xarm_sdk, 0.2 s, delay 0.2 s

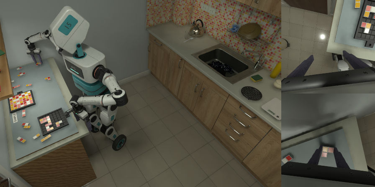R 107 -800 36, 0 0 -100, -67 74 0, 48. L 341 269 106, 0 0 -100, 0 -100 0, 128. Base. Camera 706 1091 1256, -55 -43 -72, -63 78 1
right.set_servo_cartesian([106.6, -800.4, 35.8, -179.8, -0.2, -138.0])
right.set_gripper_position(318)
left.set_servo_cartesian([340.6, 269.4, 105.8, -180.0, 0.0, 0.0])
left.set_gripper_position(850)
base.move(0.0, 0.0, 0.0)

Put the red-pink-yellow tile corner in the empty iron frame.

right.set_servo_cartesian([121.7, -763.8, 71.1, -179.8, -0.3, -125.1])
right.set_gripper_position(259)
left.set_servo_cartesian([340.6, 269.5, 106.0, -180.0, 0.0, 0.0])
base.move(-0.2, 0.0, 0.0)
